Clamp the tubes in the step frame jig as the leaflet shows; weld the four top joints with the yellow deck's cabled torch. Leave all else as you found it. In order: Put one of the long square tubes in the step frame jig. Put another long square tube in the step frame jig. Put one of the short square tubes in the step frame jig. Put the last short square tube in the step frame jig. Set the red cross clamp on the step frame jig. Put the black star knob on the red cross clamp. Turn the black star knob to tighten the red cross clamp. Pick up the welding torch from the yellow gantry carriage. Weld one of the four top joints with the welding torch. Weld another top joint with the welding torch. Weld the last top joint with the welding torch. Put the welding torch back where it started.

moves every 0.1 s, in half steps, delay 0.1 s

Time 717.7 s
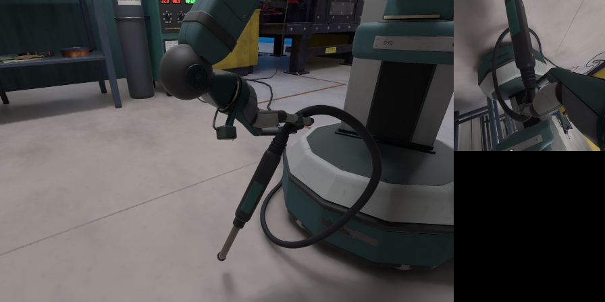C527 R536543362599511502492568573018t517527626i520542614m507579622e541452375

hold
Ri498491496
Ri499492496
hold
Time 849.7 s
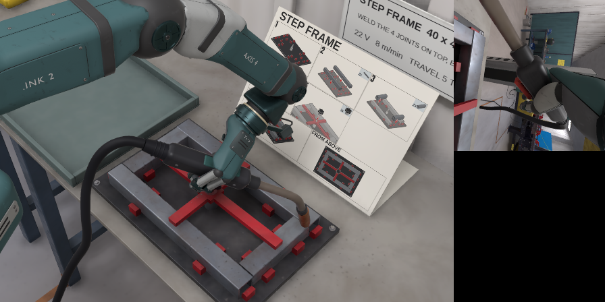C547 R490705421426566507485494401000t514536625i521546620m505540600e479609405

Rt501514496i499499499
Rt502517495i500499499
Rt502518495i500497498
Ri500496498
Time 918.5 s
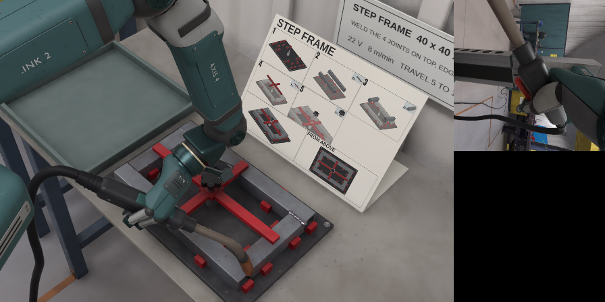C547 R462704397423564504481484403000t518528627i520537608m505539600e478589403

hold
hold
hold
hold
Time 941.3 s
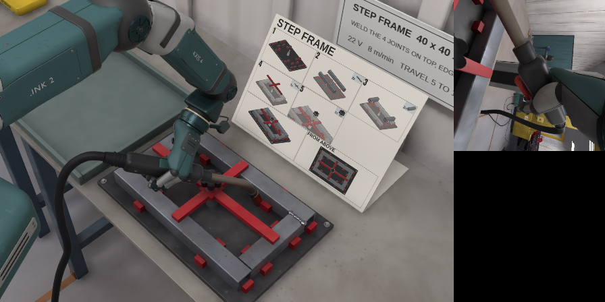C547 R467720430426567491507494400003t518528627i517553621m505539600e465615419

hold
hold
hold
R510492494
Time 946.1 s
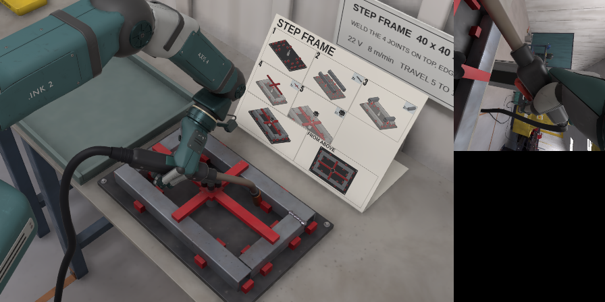C547 R471718430426567492504494400002t515529627i517553620m505540600e467616418

R526494500
R528492502
R528494502500504506500
hold
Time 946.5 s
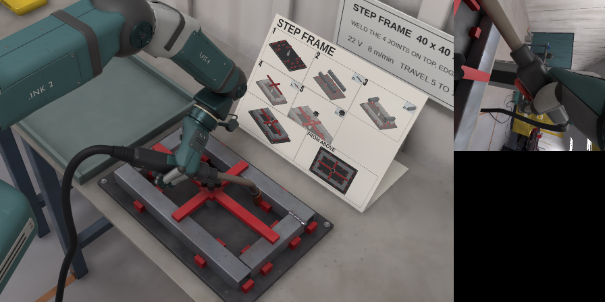C547 R471717431426567493504494400002t515529627i517553620m505540600e468616418

Ri499504503
hold
Ri499505503
Ri499506502
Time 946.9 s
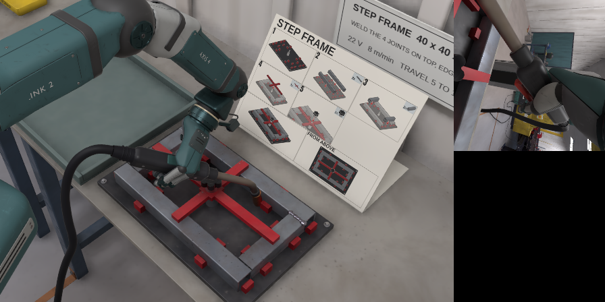C547 R471717430426567493504494400005t515529627i516557624m505540600e468616417

R524494502
R526494502500504506500i499501500
hold
R524496500
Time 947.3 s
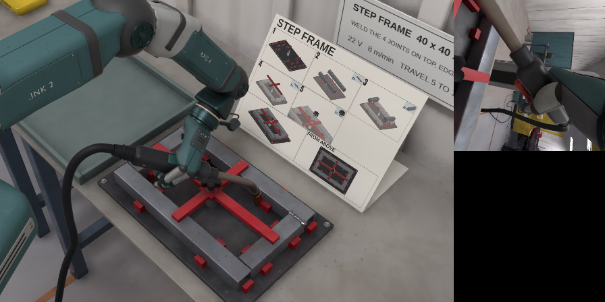C547 R472717431426567493503494400006t515529627i516560625m505540599e468616417

hold
hold
R524496502500504506500
R526494502
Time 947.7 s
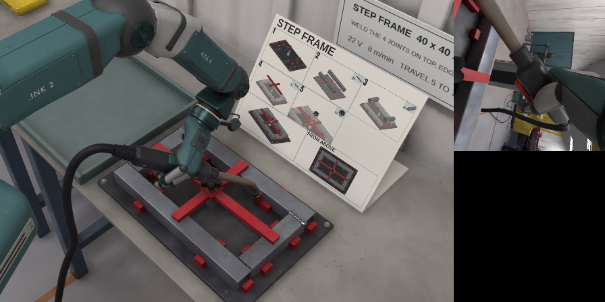C547 R472716431426567493503494400006t515529627i516560625m505540599e468616417

R526494502
hold
hold
hold
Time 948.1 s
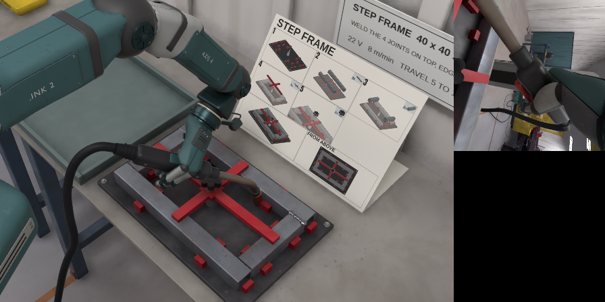C547 R473716431425566493503494400006t515529627i516560625m505540599e468616417

hold
R526496502500504506500
R528494502
hold
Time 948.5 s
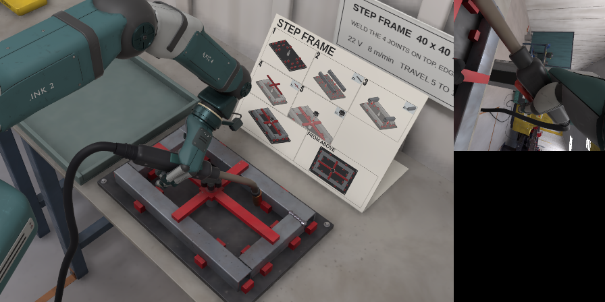C547 R473716431425566494503494400006t515529627i516560625m505540599e468616417

hold
hold
hold
hold
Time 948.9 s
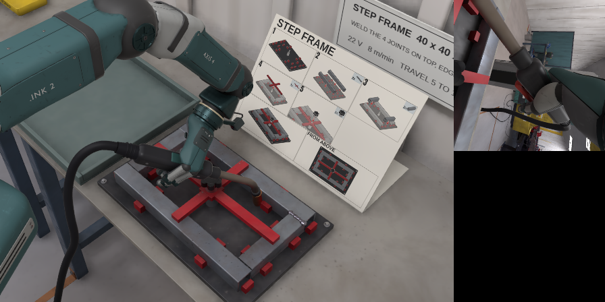C547 R473716431425566494503494400006t515530627i516560625m505539599e469616417

R524496502
R526494502500504506500
hold
hold
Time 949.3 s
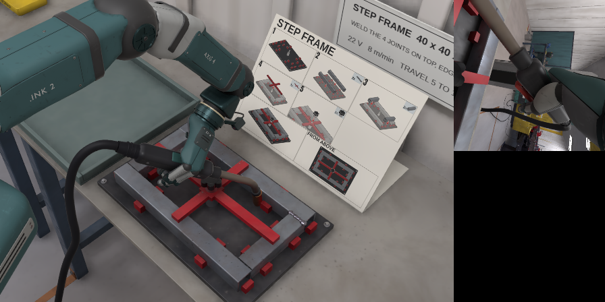C547 R474715431425566494502494400005t515530627i516560625m505539599e469616416

hold
hold
hold
hold
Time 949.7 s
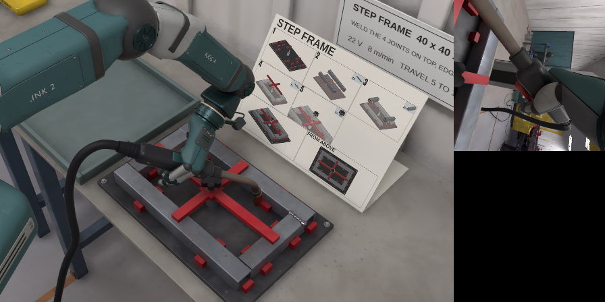C547 R474715431425566494502494400005t515530627i516560625m505539599e469616416

hold
hold
hold
hold
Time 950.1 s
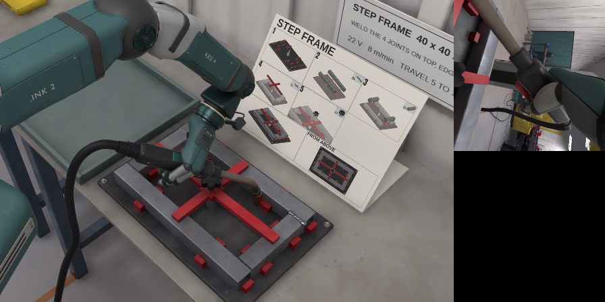C547 R474715431425566494502494400005t515530627i516560625m505539599e469616416

R524498502
R526498504500504504500
hold
hold
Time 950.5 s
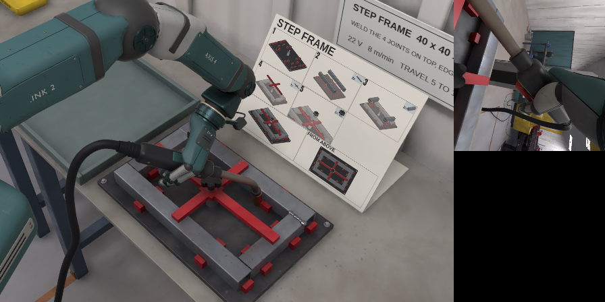C547 R475715431425566494502494400005t515530627i516560625m505539599e469616416

hold
hold
hold
R514500500
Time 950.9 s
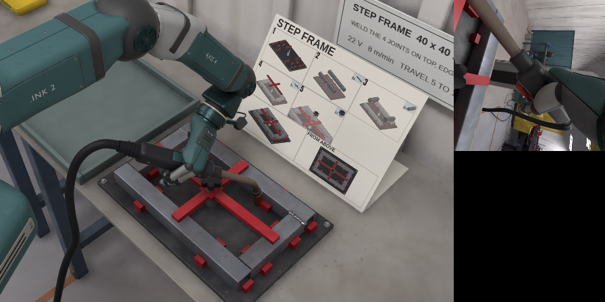C547 R475715431425566495502494400005t515530627i516560625m505539599e469616416

R506502500500500506500
R498500500
R492496498500498506500
R490482496
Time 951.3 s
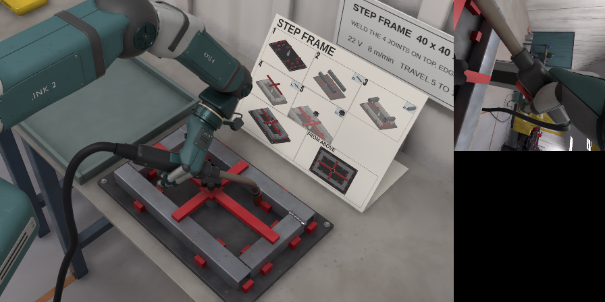C547 R472716431425566493504494400005t517530627i516560625m505540599e468615417

R486464492498500506500t500509499i501495498
R490450490
R496446484
R508440476500506508500e504442480
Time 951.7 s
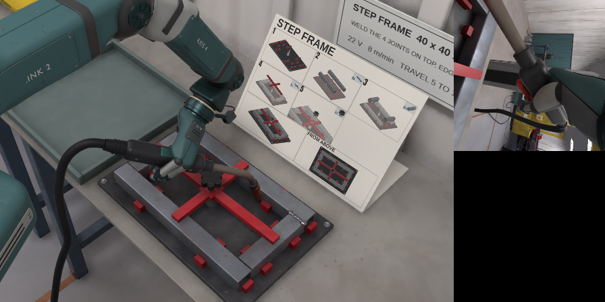C547 R470709430426567492505494400004t517529627i517556623m505540600e467605418

R518438466500510508500e512444468
R520438462498512510500i500501500e512452466
R518444468496510510500e512462470
R512462480e508482482
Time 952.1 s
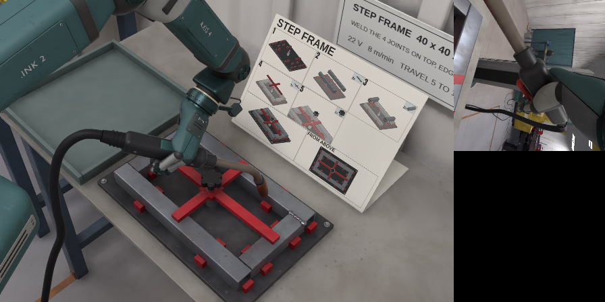C547 R472698424427568497499495400005t517529627i517556623m505540600e468593413

R508482490e504498490
hold
hold
hold
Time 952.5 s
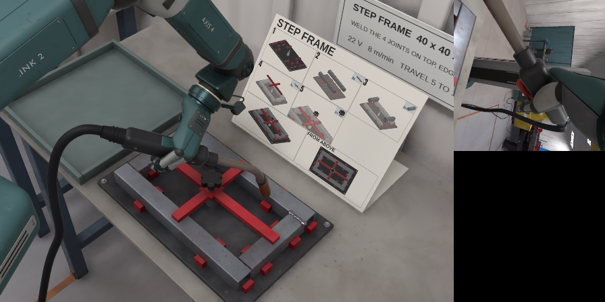C547 R472697424426568497498494400005t517529627i517557623m505540600e468593412

hold
hold
hold
hold
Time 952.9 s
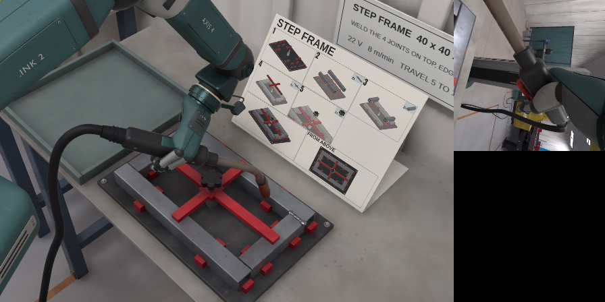C547 R472697424426568497498494400005t517529627i517557623m505540600e468593412

hold
R500494476498504510500
R494494456496508512500
R488494436494512512500
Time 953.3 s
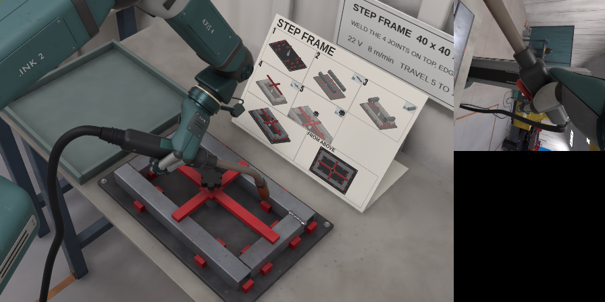C547 R471697420426567498496493400005t518529627i517557623m505540600e469591411

R484494428492514512500
R480498426492514512500
R478500430490514514500
R480502438492514514500
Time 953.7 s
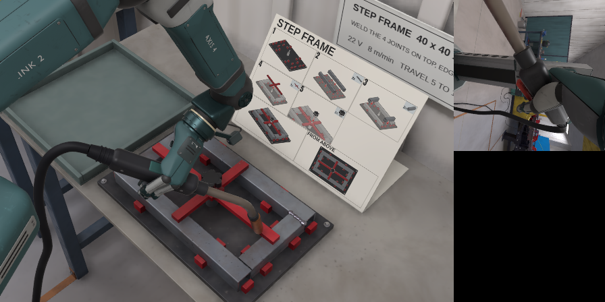C547 R466698406424565502487488402005t518529627i517557623m505540600e473588405

R484506450494512514500
R490514466496508512500
R494520480
R498512490
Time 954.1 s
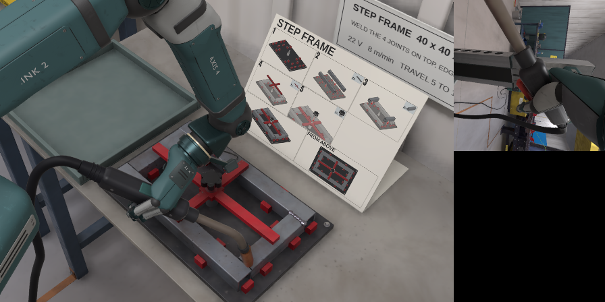C547 R464702399423563504482484403005t518529627i517557623m505540600e476590402

R500502494500502508500
hold
hold
hold
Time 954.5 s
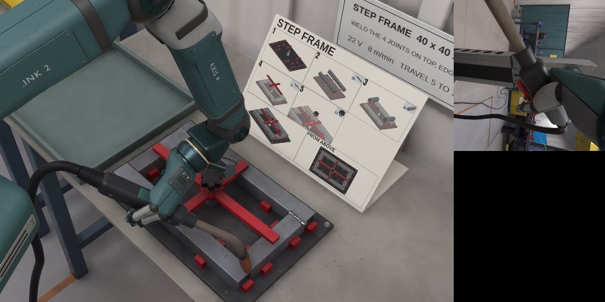C547 R463703398423563504482484403005t518529627i517557623m505540600e477591402

hold
hold
Ri503486494
hold
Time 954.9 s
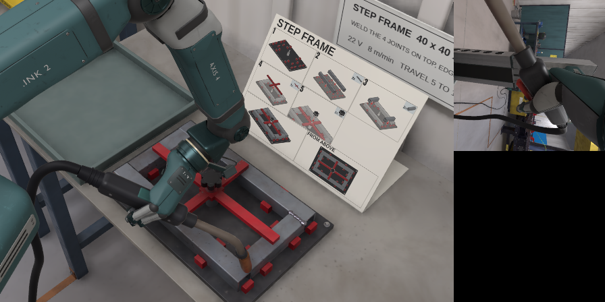C547 R463703398423563504482484403001t518529627i519549620m505540600e477591402

Ri502492496
Ri500502501
Rt499511498i500505502
Rm501491488
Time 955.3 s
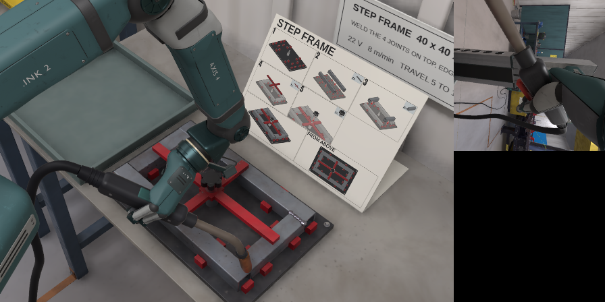C547 R463703398423563504482484403000t518529627i520548619m505540600e477591402

Ri500500501
hold
hold
hold
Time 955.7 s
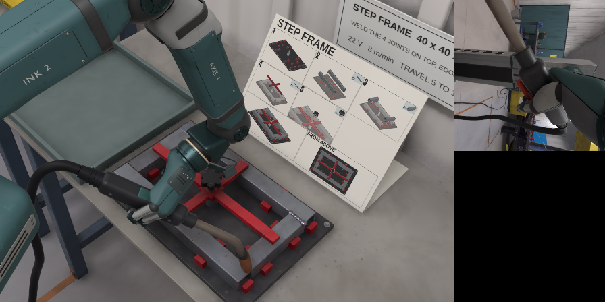C547 R463703398423563504482484403000t518530627i520548620m505540600e477591402

Ri500491494
hold
Ri500494496
Ri500501501
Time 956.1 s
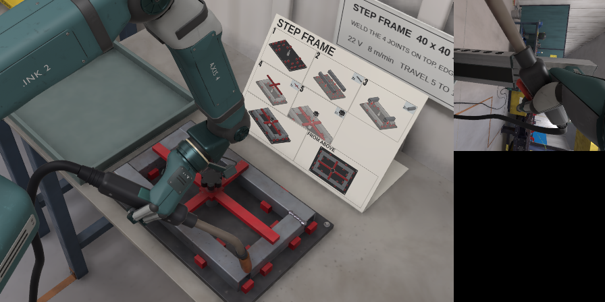C547 R463703398423563504482484403000t518529627i520541615m505540600e477591402

hold
hold
hold
hold
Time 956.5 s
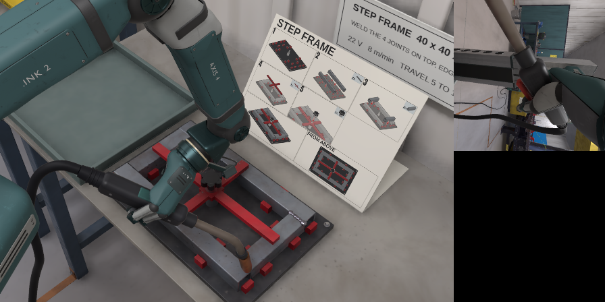C547 R463703398423563504482484403000t518529627i520543617m505540600e477591402

hold
Ri500494495
hold
hold
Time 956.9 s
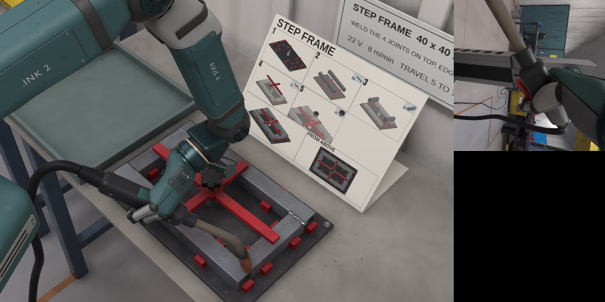C547 R463703398423563504482484403000t518529627i520540614m505540600e477591402

Ri500499499
hold
hold
hold
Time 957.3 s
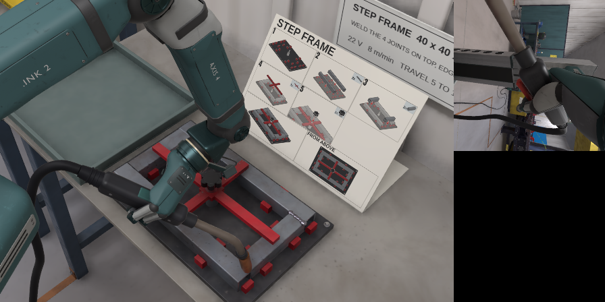C547 R463703398423563504482484403000t518529627i520540614m505540600e477591402

hold
hold
Ri500495495
hold
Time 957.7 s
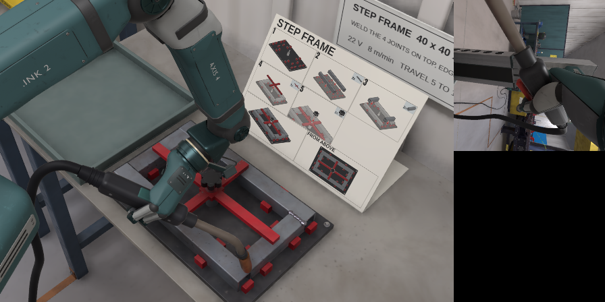C547 R463703398423563504482484403000t518529627i520539613m505540600e477591402

hold
hold
Ri500497498
hold
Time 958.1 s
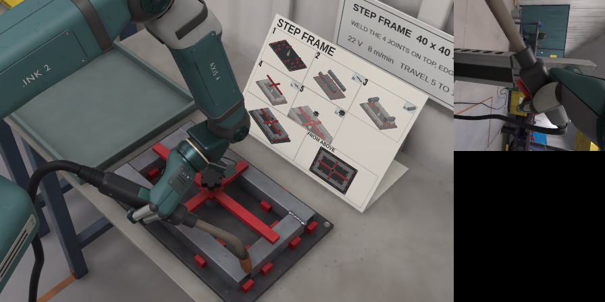C547 R463703398423563504482484403000t518529627i520539612m505539600e477591402

Ri500498498
hold
hold
R506494498
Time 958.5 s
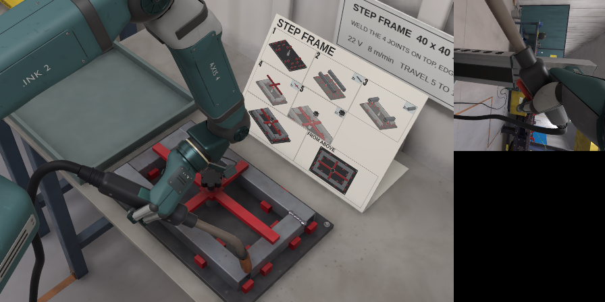C547 R463703398423563504482484403000t518529627i520539611m505539600e477591402

R508494500
R508494500
hold
hold
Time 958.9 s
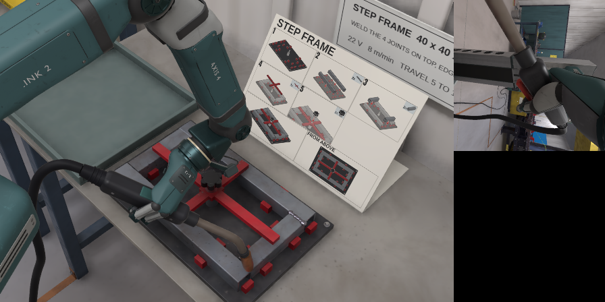C547 R464703399423563504482484403000t518529627i520539611m505539600e477591403

hold
hold
hold
hold
